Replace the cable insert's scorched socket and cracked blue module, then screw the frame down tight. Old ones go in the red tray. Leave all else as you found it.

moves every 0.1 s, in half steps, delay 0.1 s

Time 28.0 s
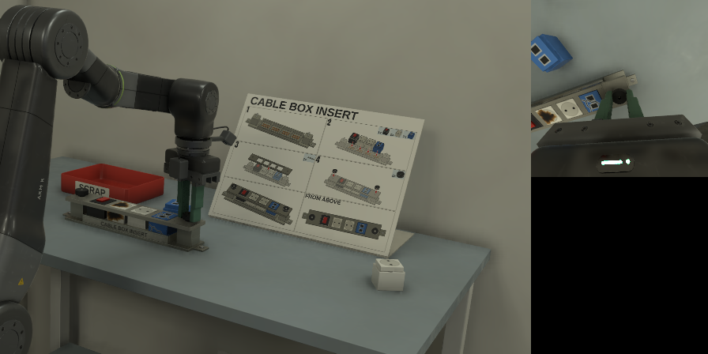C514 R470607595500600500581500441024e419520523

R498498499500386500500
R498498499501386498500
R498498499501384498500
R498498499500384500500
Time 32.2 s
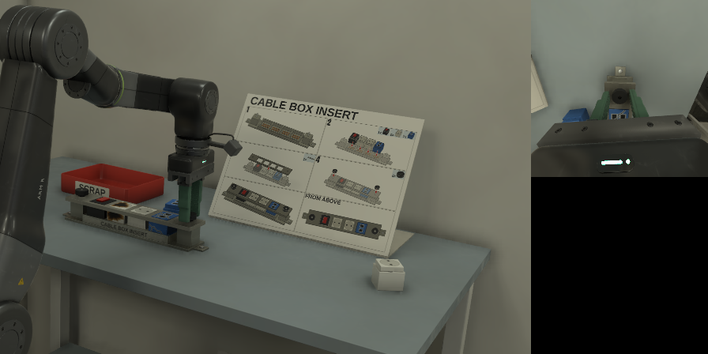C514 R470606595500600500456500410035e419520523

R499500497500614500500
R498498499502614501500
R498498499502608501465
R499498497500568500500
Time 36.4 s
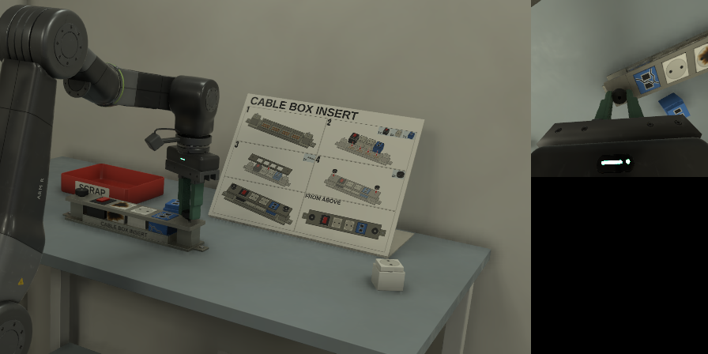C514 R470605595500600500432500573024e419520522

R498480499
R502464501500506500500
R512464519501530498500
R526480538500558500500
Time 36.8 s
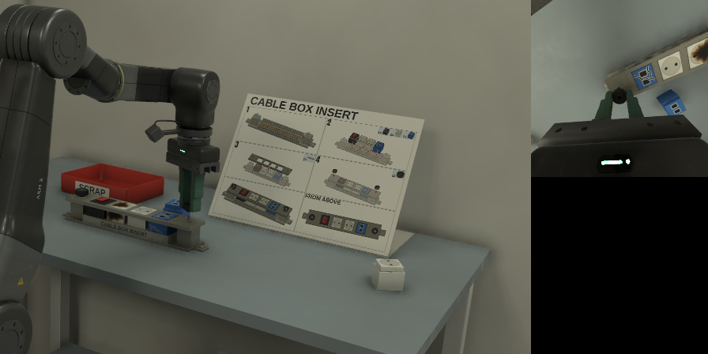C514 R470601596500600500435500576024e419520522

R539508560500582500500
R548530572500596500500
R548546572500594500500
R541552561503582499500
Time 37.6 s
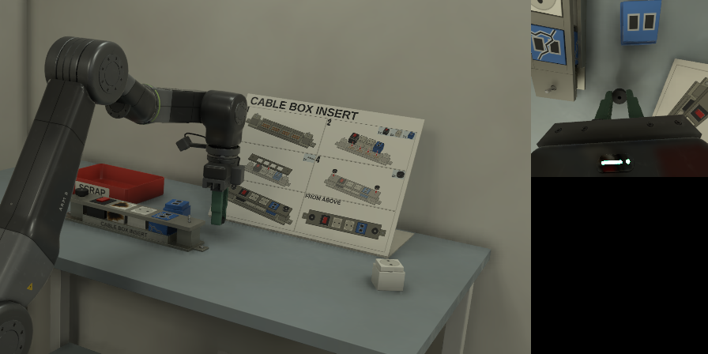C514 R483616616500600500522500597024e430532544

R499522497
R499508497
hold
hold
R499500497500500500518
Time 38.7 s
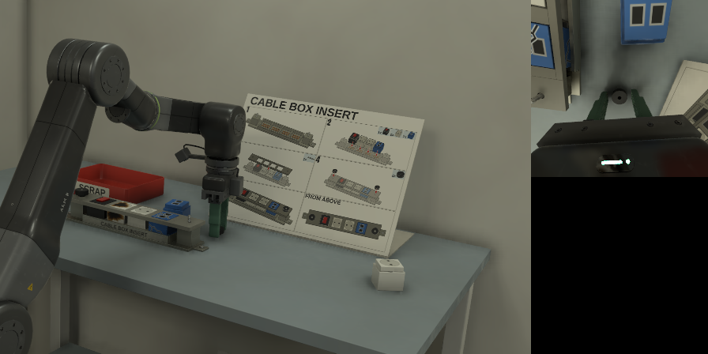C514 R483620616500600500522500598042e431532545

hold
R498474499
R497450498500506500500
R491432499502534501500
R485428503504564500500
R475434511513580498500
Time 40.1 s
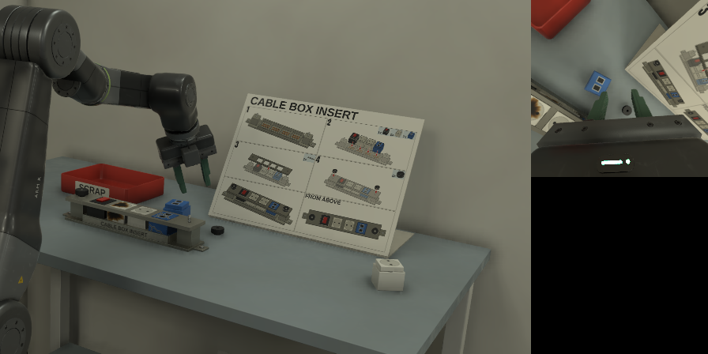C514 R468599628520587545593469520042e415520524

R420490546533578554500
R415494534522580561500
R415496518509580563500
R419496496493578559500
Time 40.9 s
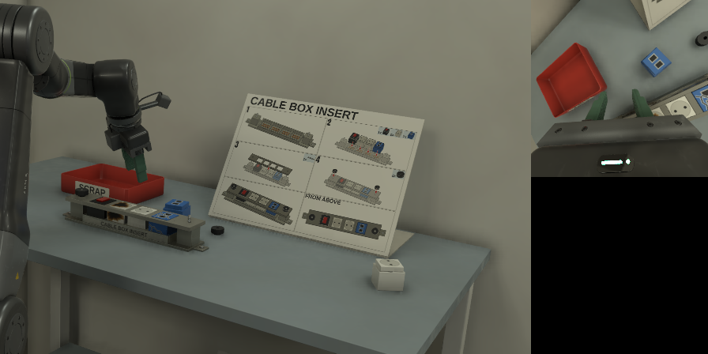C514 R435597635512592537552526419045e407520526

R426498468470576531500
R429496470469576526500
R431496471470570520500
R441508482477550512500
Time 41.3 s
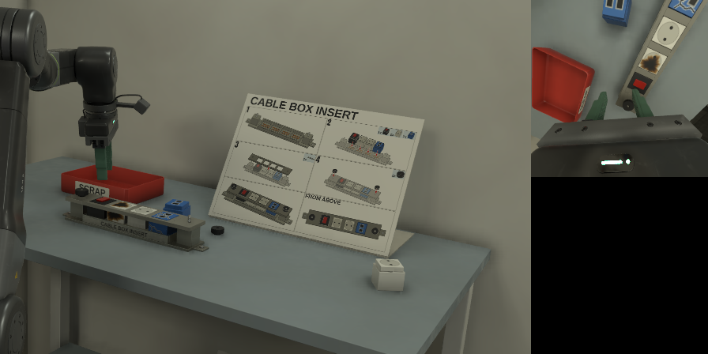C514 R419596628504599512495512401045e403522531

R455518490487528506500
R475516495495512501500
hold
hold
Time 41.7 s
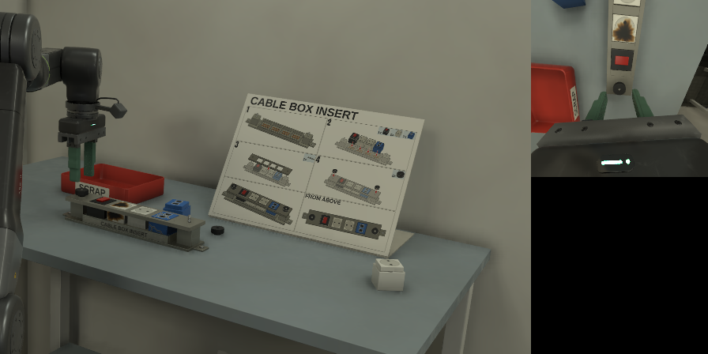C514 R409599626500600500469500405045e401523535

hold
hold
R502520501
R502542501
R503542499
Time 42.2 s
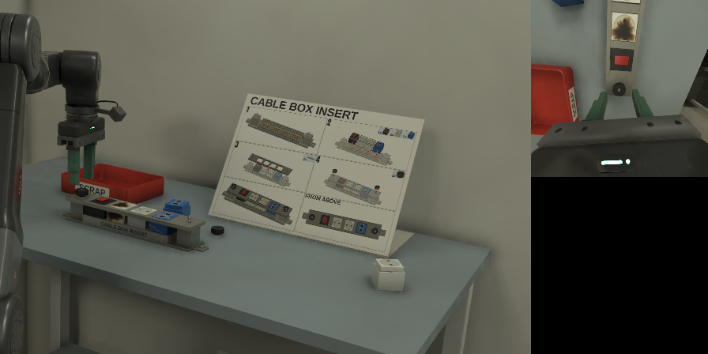C514 R410600626500600500469500405045e401524535

R501530498
R501514498
hold
hold
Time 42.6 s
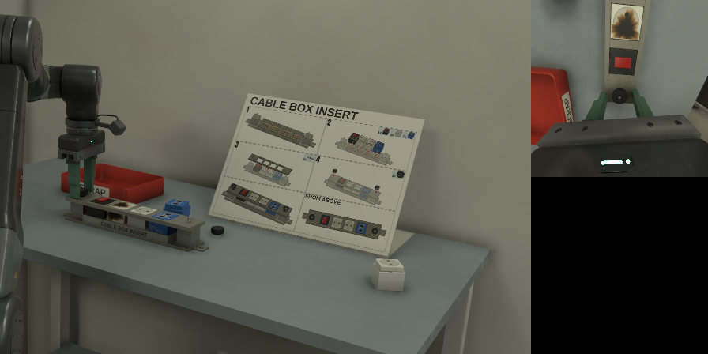C514 R410608626500600500469500405045e401524537

R499498497502500501460
R499498497502500501460
R501498498500500500460
R501500498500500500465
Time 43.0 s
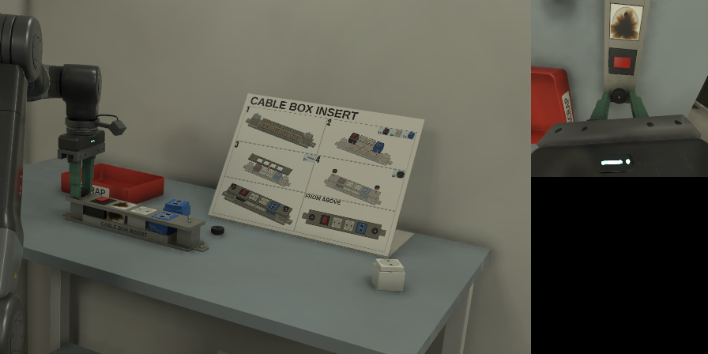C514 R410607626500600501469501405026e401524537

R501500498
hold
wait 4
R501500498500454500500
R501500498500406500500
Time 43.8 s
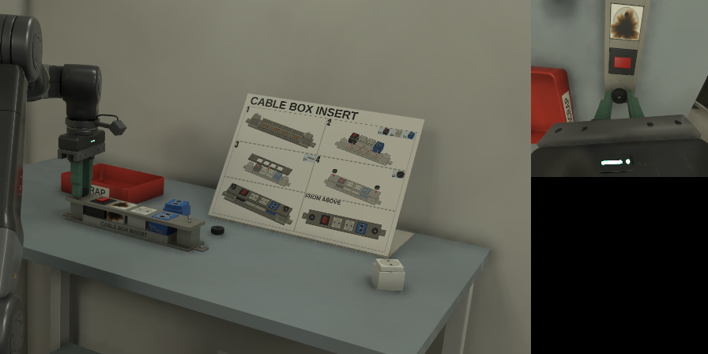C514 R410607626500600500470500405025e401524537

R501500498500384500500
R500500500500384500500
R500500500500384500500
R500500500501384498500
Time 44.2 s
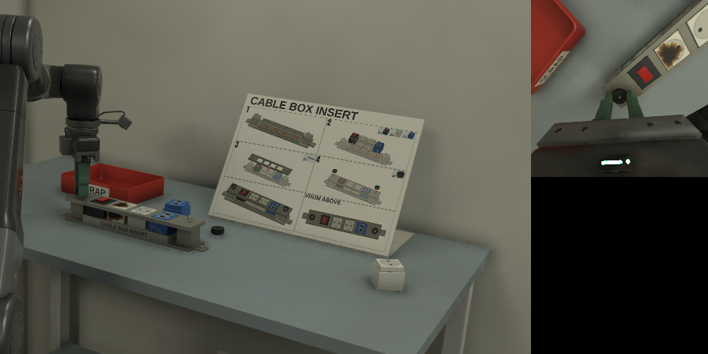C514 R410607626500600500544500410024e401524537

R500500500501384498500
R500500500500384500500
R500500500500382500500
R500500500500382500500
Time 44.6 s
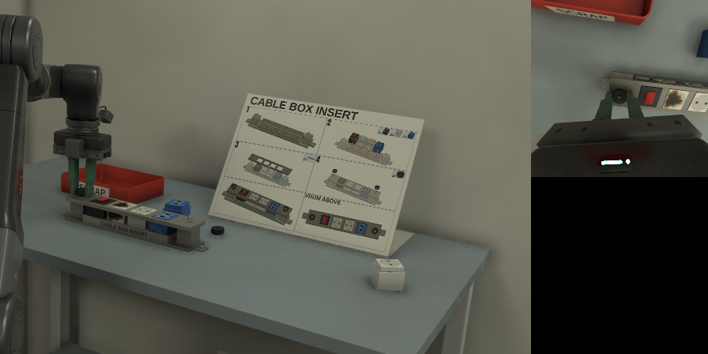C514 R410607626500600500599500484024e401524537

R500500500501384498500
R499500502501384498500
R499500502500384500500
R499500502500384500500
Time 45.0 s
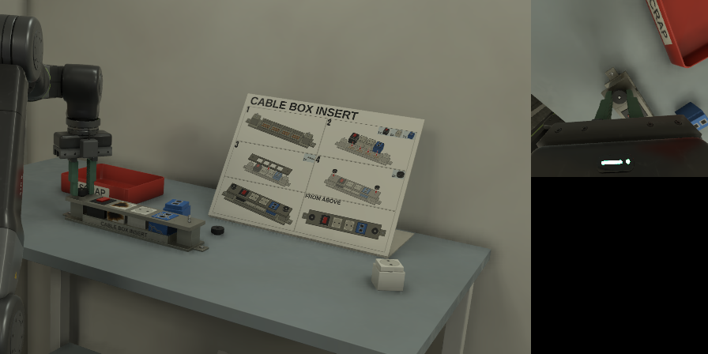C514 R410607626500600500577500564024e401524537

R499500502502382501500
R497500501502382501500
R497500501502384501500
R498500499502384501500
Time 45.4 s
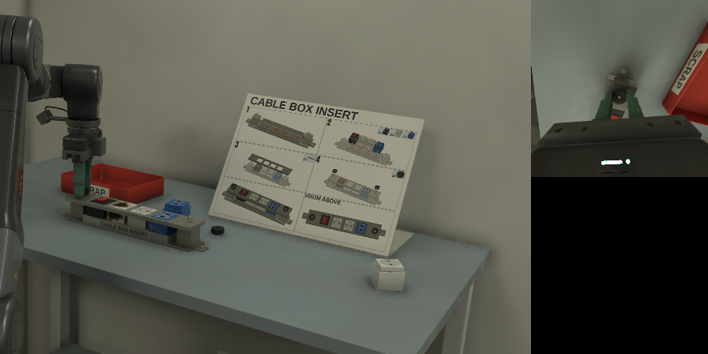C514 R410607626500600500501500600024e401525537

R498500499502384501500
R498500499500384500500
R498498499500384500500
R498498499500390500511
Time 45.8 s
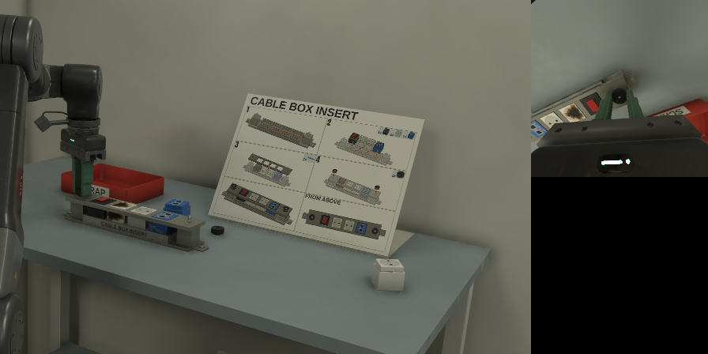C514 R410607626500600500426500567024e401524537

R498500499500430500500
R498500499500474500500
hold
hold
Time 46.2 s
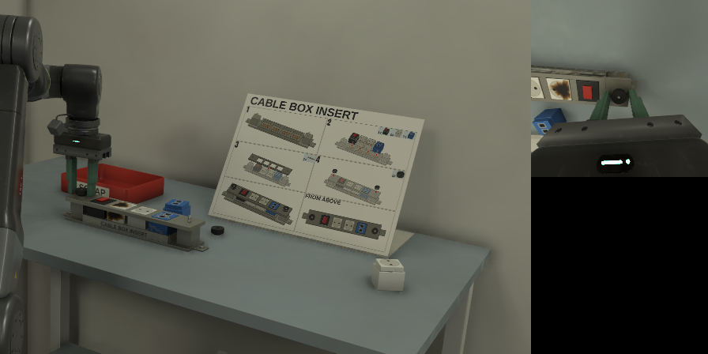C514 R410607626500600500405500531035e401525537

hold
hold
R501498498500546500500
R501498498502594501500
R501498498502614501500
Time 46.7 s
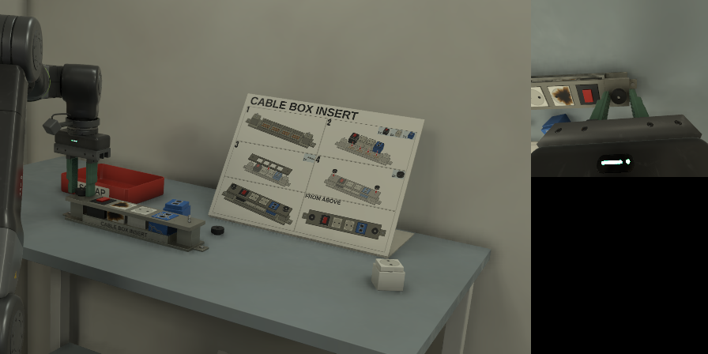C514 R410607626500600500414500551035e401525537

R499498497500614500500
R501498498500614500500
R501500498500616500500
R501500498500616500500
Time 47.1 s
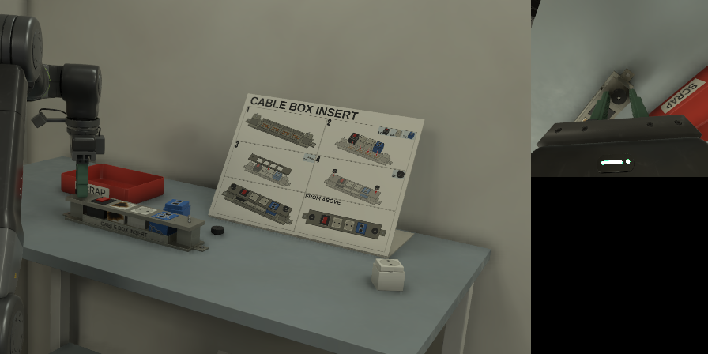C514 R410607626500600500481500598035e401524537

R499500497500614500500
R499498497500614500500
R501498498500614500500
R501498498502616501500
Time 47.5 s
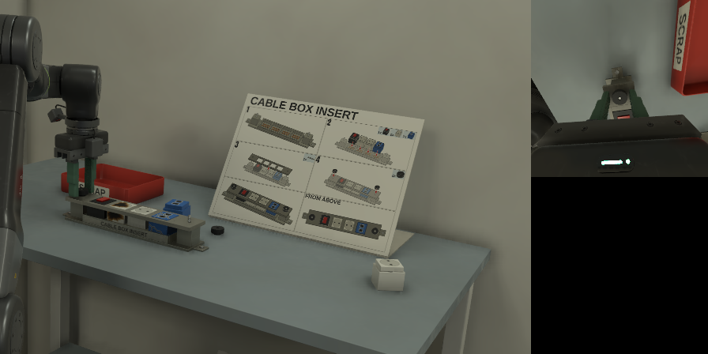C514 R410607626500600500561500579035e401524537

R501498498502616501500
R501498498499614502500
R500500500499614502500
R501500498500614500500
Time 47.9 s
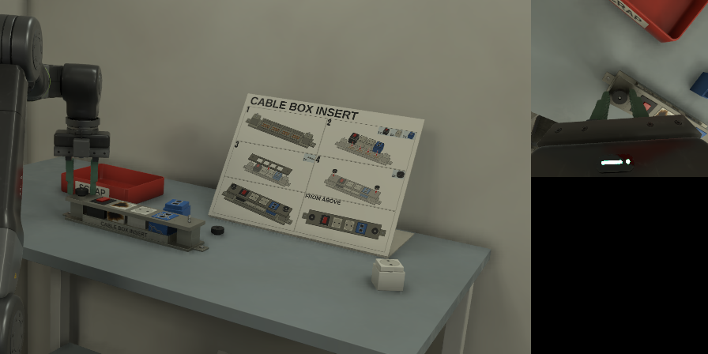C514 R410607626500600500600500507035e401524537

R499498497500614500500
R499498497500616500500
R501498498500616500500
R501498498502614501500
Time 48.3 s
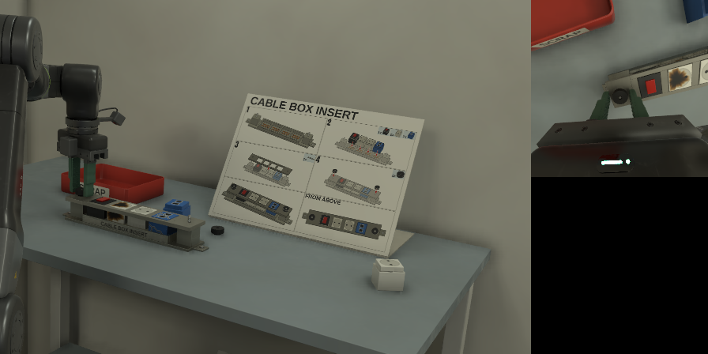C514 R410607626500600500571500430035e401524537

R501498498502614501500
R499500497500614500500
R501500498500616500500
R501500498500616500500
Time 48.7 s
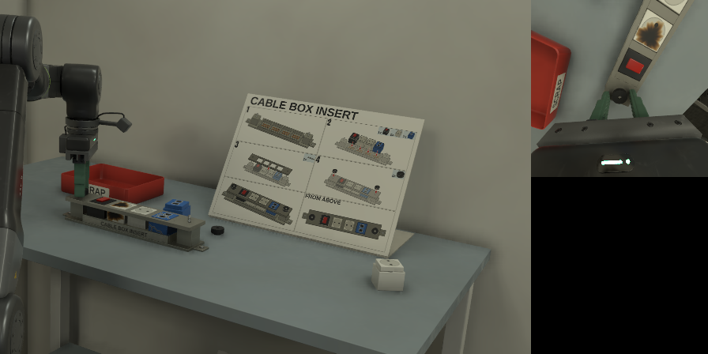C514 R410607626500600500495500400035e401524537

R501498498500614500500
R498498499502614501500
R499498497502608501465
R501498498500568500500
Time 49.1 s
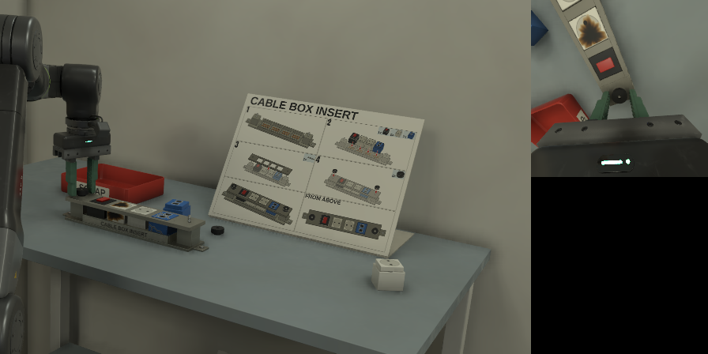C514 R410607626500600500422500437035e401524537

R501500498500526500500
R501500498500504500500
hold
hold
hold
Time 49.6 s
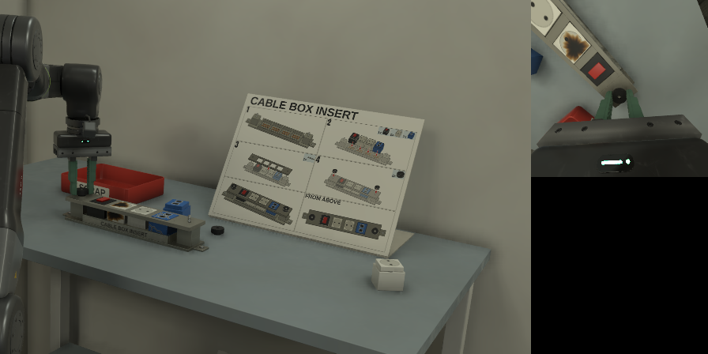C514 R410607626500600500411500455024e401524537

hold
R499500497500492500500
R499500497500452500500
R499500497500410500500
R499500497500390500500
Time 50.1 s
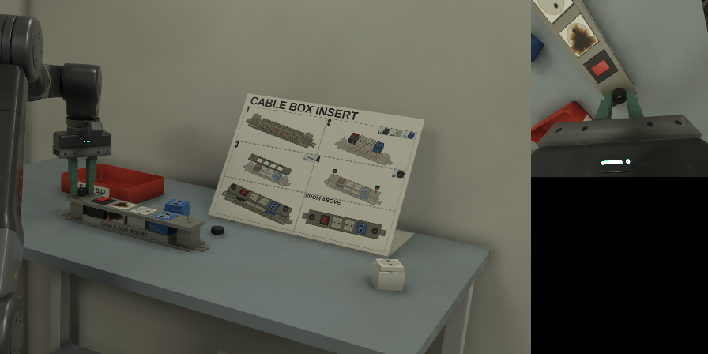C514 R410607626500600500424500435024e401524537

R501500498500386500500
R501500498500384500500
R501500498500384500500
R501500498500386500500
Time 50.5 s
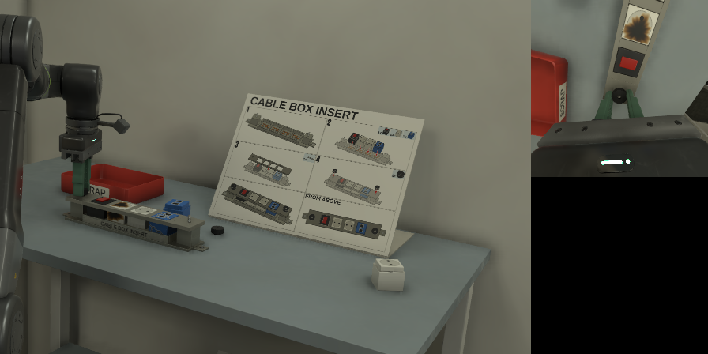C514 R410607626500600500487500401024e401524537

R501500498501386498500
R500500500501386498500
R500500500500384500500
R500500500500384500500
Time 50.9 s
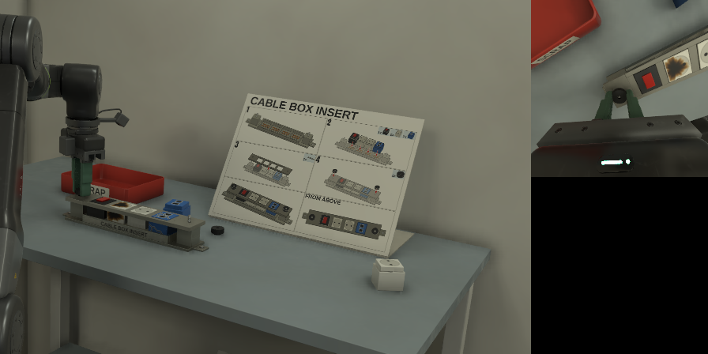C514 R410607626500600500573500431024e401524537

R500500500501386498500
R500500500501386498500
R499500502500384500500
R499500502500384500500
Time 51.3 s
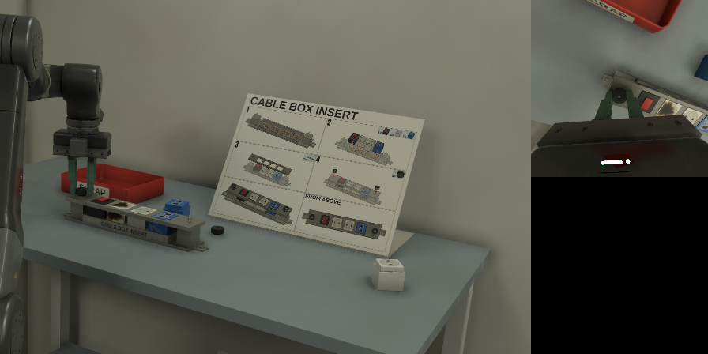C514 R410607626500600500600500509024e401524537

R499500502500384500500
R499500502502386501500
R499500502502386501500
R497500501502384501500
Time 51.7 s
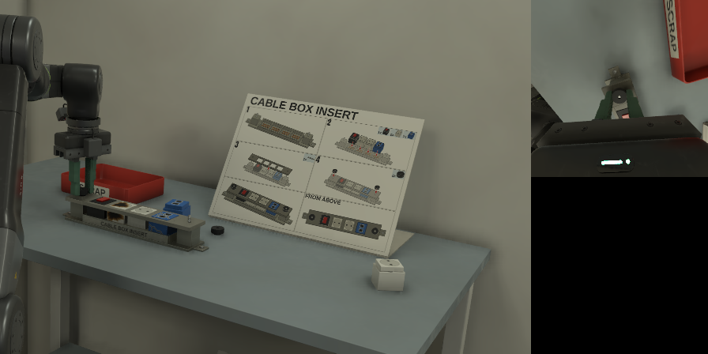C514 R410607626500600500559500580024e401524537

R497500501502384501500
R497500501502384501500
R497500501502386501500
R497500501500386500500
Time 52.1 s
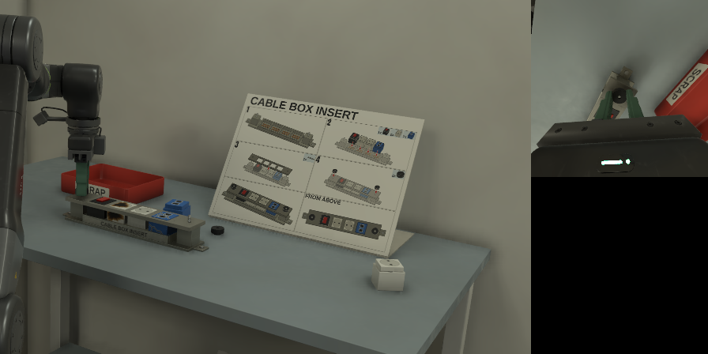C514 R410607626500600500479500598024e401524537

R498500499500384500500
R497500498500384500500
R497500498500392500511
R498500499500432500500
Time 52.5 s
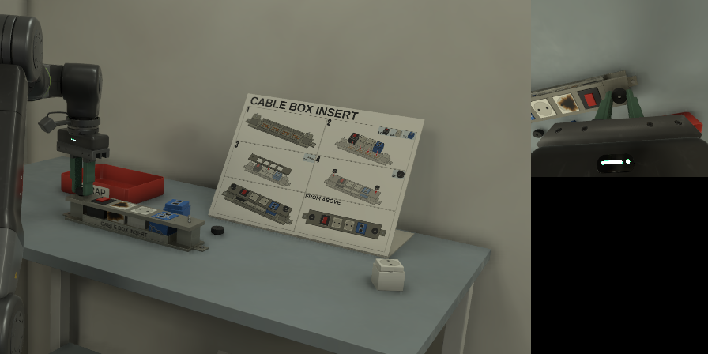C514 R410607626500600500413500549024e401524537

hold
R498500499500496500500
R499498497
hold
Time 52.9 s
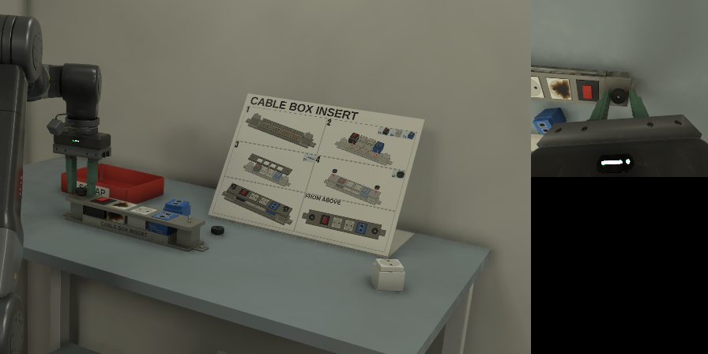C514 R410607626500600500405500530035e401524537

hold
hold
R501500498500548500500
R501500498502594501500
R501498498502614501500
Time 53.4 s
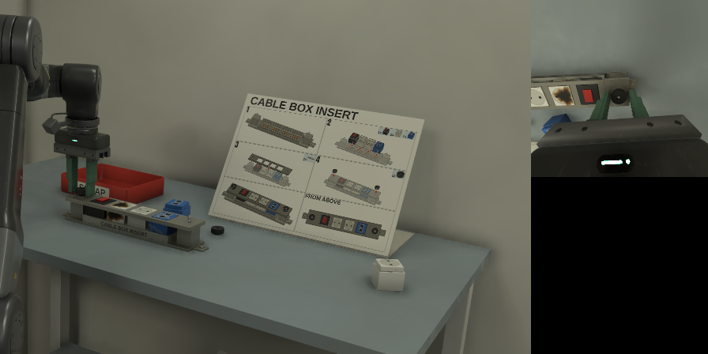C514 R410607626500600500409500543035e401524537

R501498498500614500500
R501498498500614500500
R501500498500614500500
R499498497500616500500
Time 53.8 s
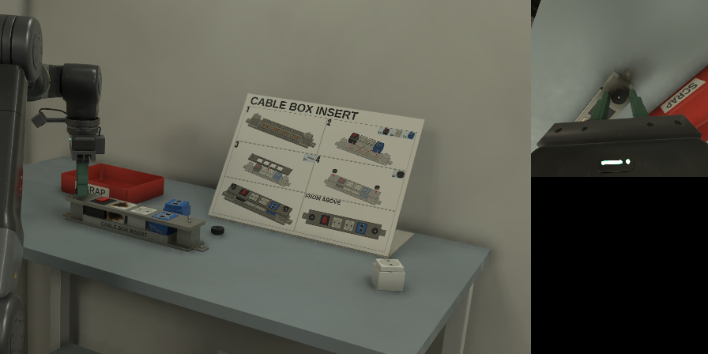C514 R410607626500600500481500598035e401524537

R501498498499616502500
R501498498502614501500
R501500498500614500500
R499500497500614500500
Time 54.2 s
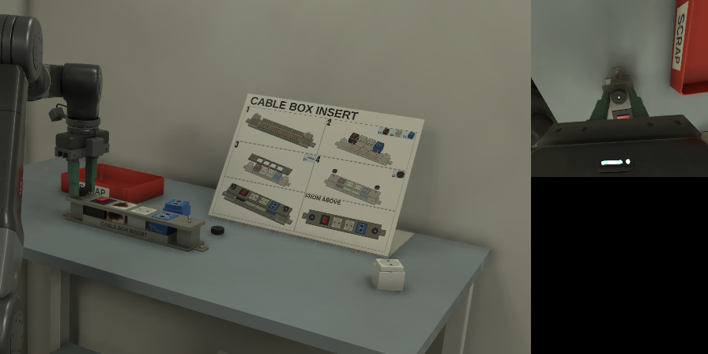C514 R410607626500600500561500579035e401524537

R500500500500616500500
R499498497500616500500
R499498497502614501500
R501498498502614501500
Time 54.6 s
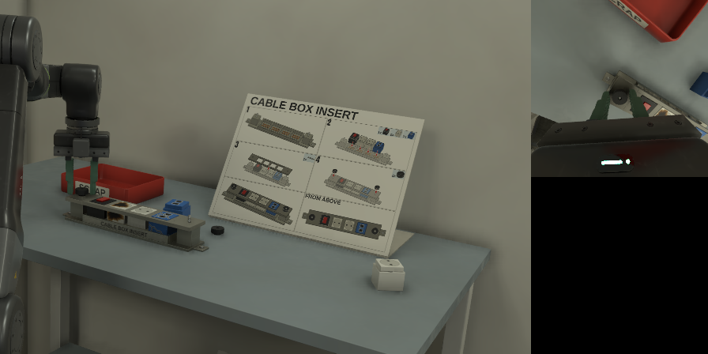C514 R410607626500600500600500506035e401524537

R501498498500614500500
R501500498499614502500
R501500498500616500500
R501498498500616500500
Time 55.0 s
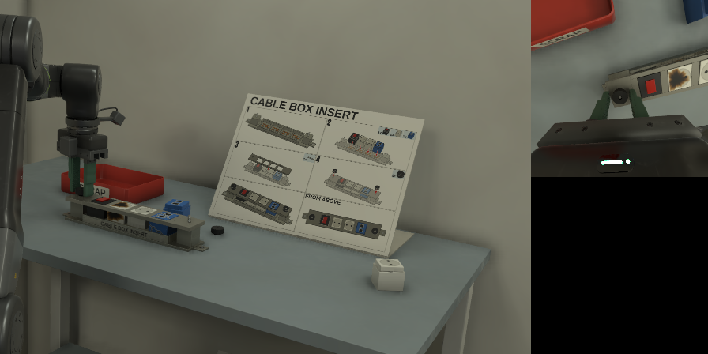C514 R410607626500600500571500430035e401524537

R499498497502614501500
R499498497502614501500
R501498498500614500500
R500500500500614500500
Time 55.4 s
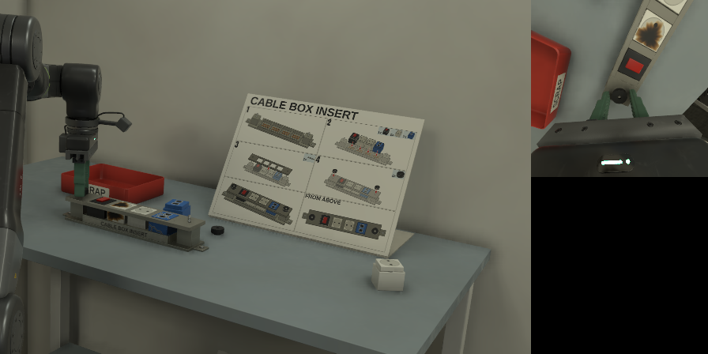C514 R410607626500600500495500400035e401524537

R501500498500616500500
R501498498502616501500
R501498498502608501465
R499498497500568500500
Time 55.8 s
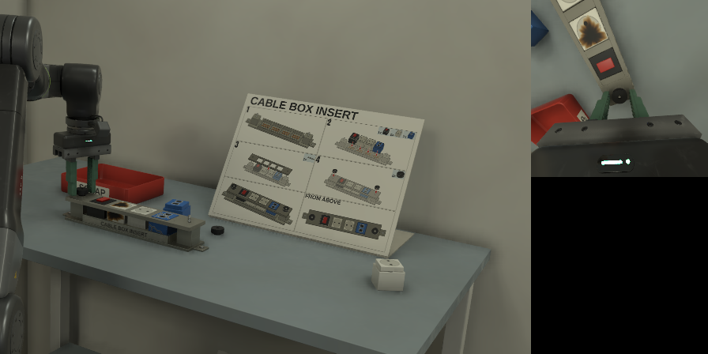C514 R410607626500600500422500438035e401524537

hold
hold
R501500498500500500500
hold
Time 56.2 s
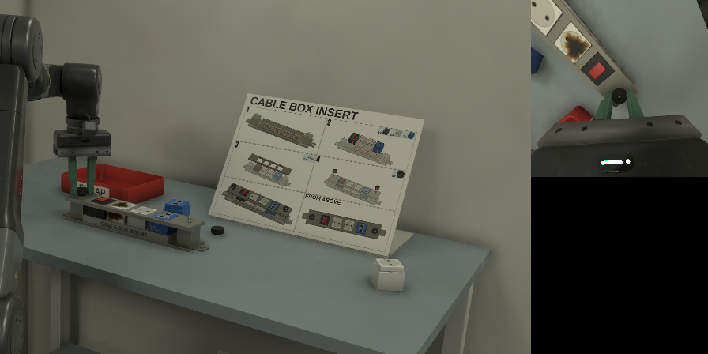C514 R410607626500600500411500454024e401524537

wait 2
R499500497500492500500
R499500497500454500500
R499500497500410500500
R499500497500388500500
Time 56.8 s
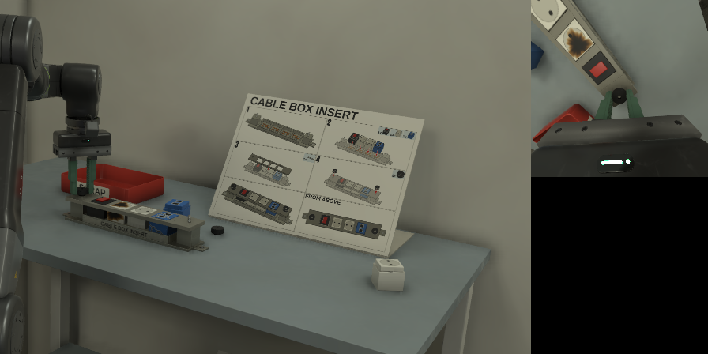C514 R410607626500600500418500443024e401524537

R501500498500386500500
R501500498500386500500
R501500498500386500500
R501500498500384500500
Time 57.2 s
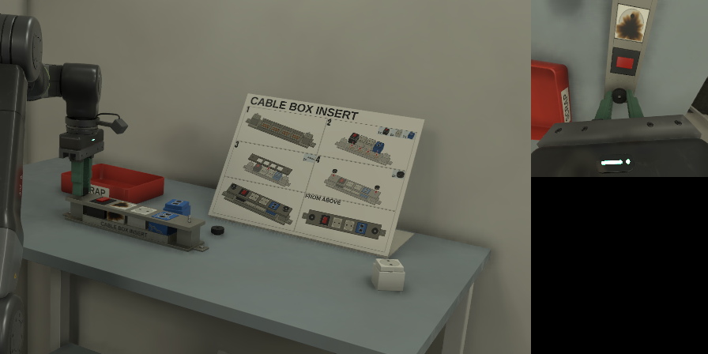C514 R410607626500600500476500403024e401524537

R500500500500384500500
R500500500500386500500
R500500500500386500500
R500500500500384500500
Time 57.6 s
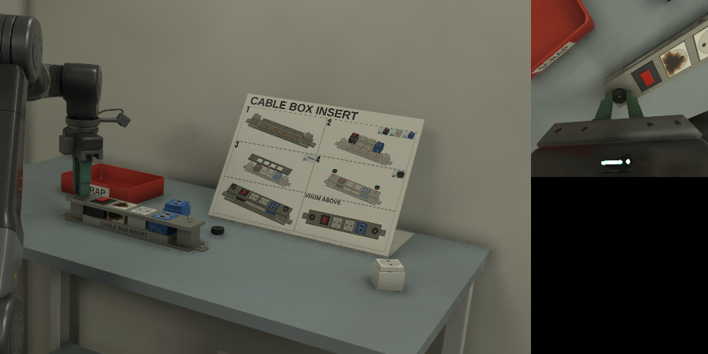C514 R410607626500600500565500424024e401524537

R500500500501384498500
R500500500501386498500
R500500500501386498500
R499500502501384498500
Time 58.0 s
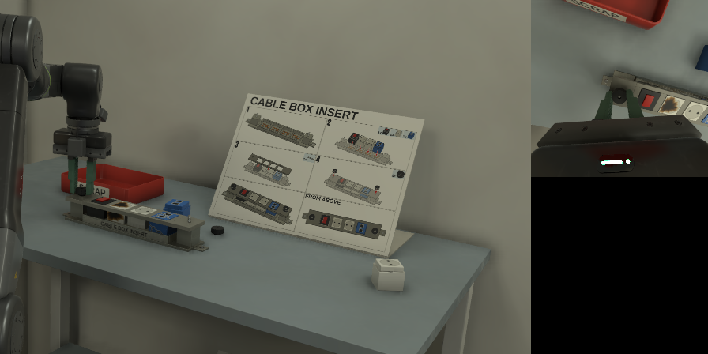C514 R410607626500600500600500499024e401524537

R499500502501384498500
R499500502501386498500
R499500502501386498500
R497500501500384500500
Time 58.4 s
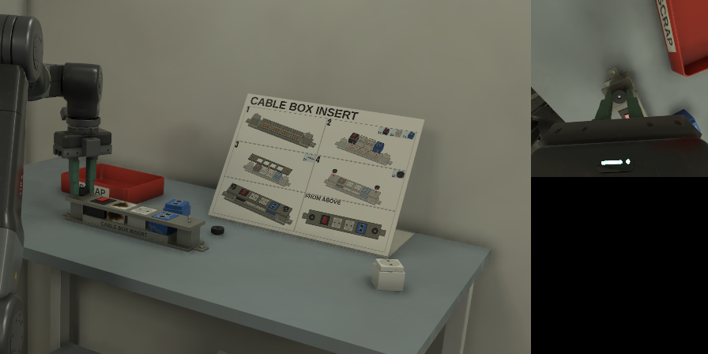C514 R410607626500600500567500574024e401524537

R497500501502384501500
R497500501502384501500
R497500501500386500500
R498500499502386501500
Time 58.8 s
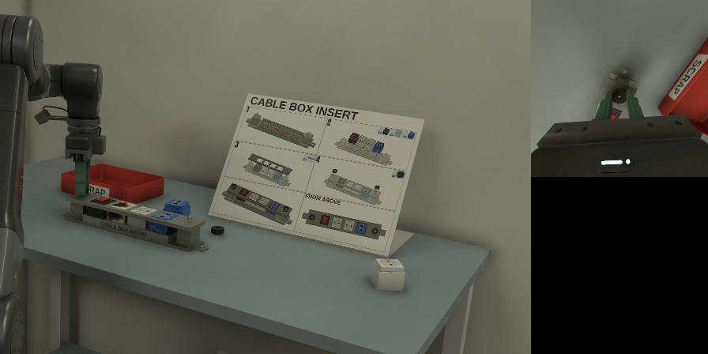C514 R410607626500600500489500599024e401524537

R498500499502384501500
R498500499500384500500
R497500498500392500511
R498500499500432500500
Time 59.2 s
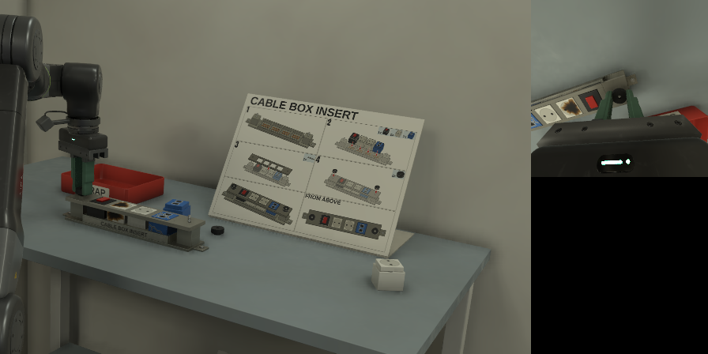C514 R410607626500600500418500558024e401524537

hold
R498500499502496501500
hold
hold
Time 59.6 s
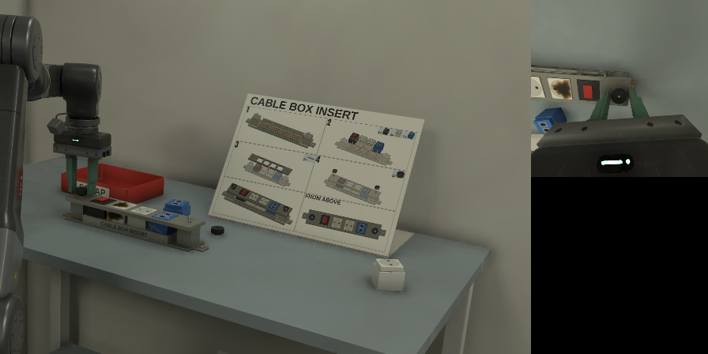C514 R410607626500600500405500530035e401524537

hold
hold
R501498498500548500500
R501498498500594500500
R499500497500612500500
